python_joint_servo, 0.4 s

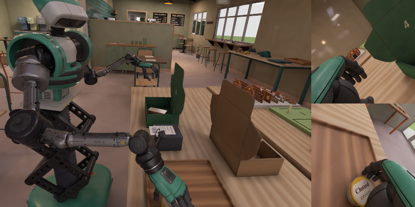R joints 25 54 -7 76 37 -61 28, 546 -560 830, 0 1 -100, 85 -52 0, 82, tips 15 -2 124, 21 95 126, 4 95 125, -12 95 122, -28 96 106. L joints 2 37 20 121 57 -59 -13, 514 333 975, 44 -13 -89, -85 27 -46, 40, tips 15 -19 124, 21 -74 125, 4 -74 125, -13 -75 121, -28 -77 109. Torso joints 255. Base. Camera 457 -936 1315, 6 92 -39, 100 -5 5
right.servo_j([0.436, 0.940, -0.123, 1.326, 0.650, -1.063, 0.491])
right.gripper.move(0.082)
right.move_thumb(0.015, -0.002, 0.124)
right.move_index(0.021, 0.095, 0.126)
right.move_middle(0.004, 0.095, 0.125)
right.move_ring(-0.012, 0.095, 0.122)
right.move_little(-0.028, 0.096, 0.106)
left.servo_j([0.037, 0.639, 0.357, 2.113, 0.992, -1.022, -0.225])
left.gripper.move(0.040)
left.move_thumb(0.015, -0.019, 0.124)
left.move_index(0.021, -0.074, 0.125)
left.move_middle(0.004, -0.074, 0.125)
left.move_ring(-0.013, -0.075, 0.121)
left.move_little(-0.028, -0.077, 0.109)
torso.move(0.255)
base.move(0.000, 0.000, 0.000)

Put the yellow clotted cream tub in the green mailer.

right.servo_j([0.437, 0.941, -0.123, 1.328, 0.650, -1.065, 0.492])
right.gripper.move(0.073)
right.move_thumb(0.015, 0.003, 0.124)
right.move_index(0.021, 0.091, 0.126)
right.move_middle(0.004, 0.090, 0.125)
right.move_ring(-0.012, 0.090, 0.122)
right.move_little(-0.028, 0.093, 0.107)
left.gripper.move(0.039)
left.move_thumb(0.015, -0.020, 0.124)
left.move_middle(0.004, -0.075, 0.125)
